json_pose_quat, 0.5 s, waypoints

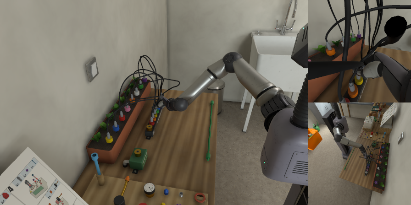R 601 -366 87, 78 6 -62, 8 -100 1, 0, tips 13 35 105, 20 39 105, 7 47 106, -8 36 46. Base. Camera 327 625 808, 22 -80 -56, -97 -23 -5
{"arm": {"position": [0.601, -0.366, 0.087], "rotation": [0.015, -0.899, -0.039, -0.436], "gripper": 0.000, "thumb": [0.013, 0.035, 0.105], "index": [0.020, 0.039, 0.105], "middle": [0.007, 0.047, 0.106], "ring": [-0.008, 0.036, 0.046]}, "base": [0.000, 0.000, 0.000]}

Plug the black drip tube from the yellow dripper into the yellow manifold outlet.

{"arm": {"position": [0.602, -0.366, 0.070], "rotation": [0.018, -0.902, -0.038, -0.431], "thumb": [0.014, 0.052, 0.098], "index": [0.018, 0.034, 0.103], "middle": [0.004, 0.036, 0.102]}, "base": [0.000, 0.000, 0.001]}
